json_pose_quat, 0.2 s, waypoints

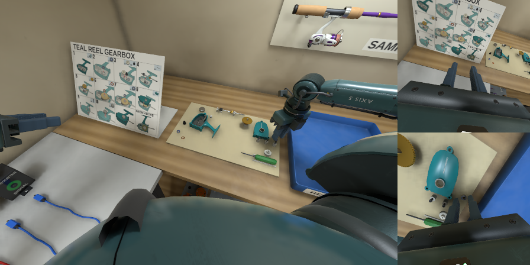R 344 -441 37, 0 0 -100, -2 -100 0, 21. L 448 208 242, 67 -48 -57, -58 -81 0, 30. Base. Head -20 49. Camera 103 -27 474, 62 -23 -75, -35 -94 0
{"right": {"position": [0.344, -0.441, 0.037], "rotation": [0.001, 1.000, -0.008, 0.001], "gripper": 0.021}, "left": {"position": [0.448, 0.208, 0.242], "rotation": [0.142, 0.844, -0.271, 0.441], "gripper": 0.030}, "base": [0.000, 0.000, 0.000], "head": [-0.354, 0.848]}

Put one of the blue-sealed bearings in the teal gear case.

{"right": {"position": [0.344, -0.440, 0.031], "rotation": [0.001, 1.000, -0.008, 0.002]}}
